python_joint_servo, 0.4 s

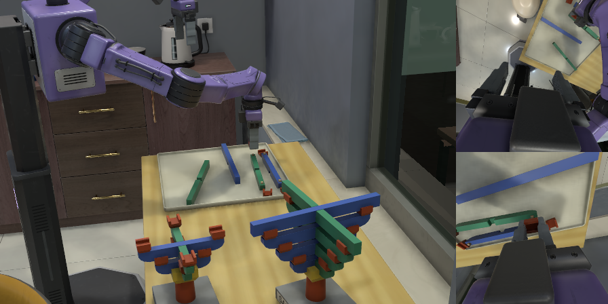R joints 61 38 105 75 -81 -97 -95, 567 -229 72, -1 0 -100, 33 94 0, 26. L joints 131 7 71 90 102 97 -138, 421 -54 402, 0 0 -100, 0 -100 0, 94. Torso joints 805. Base. Camera -189 -1789 772, 36 85 -39, 91 -41 -4
right.servo_j([1.059, 0.660, 1.827, 1.313, -1.417, -1.694, -1.657])
right.gripper.move(0.026)
left.servo_j([2.294, 0.129, 1.237, 1.567, 1.786, 1.687, -2.402])
left.gripper.move(0.094)
torso.move(0.805)
base.move(0.000, 0.000, 0.000)

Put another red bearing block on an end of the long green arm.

right.servo_j([1.035, 0.641, 1.830, 1.280, -1.448, -1.663, -1.683])
right.gripper.move(0.000)
